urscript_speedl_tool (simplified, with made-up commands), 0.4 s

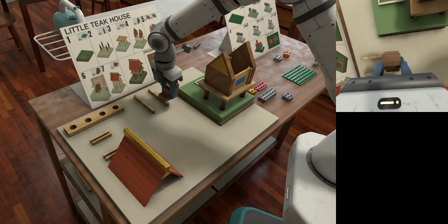R 32 561 759, 15 98 12, 63 0 -77, 40. Base. Camera 651, 3 66 75, 100 -5 0

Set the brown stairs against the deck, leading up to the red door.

speedl(in_tool([0.087, -0.009, 0.007, -0.14, 0.00, 0.69]), a=5)
rq_move(255)
set_base([0.000, 0.000, 0.000])
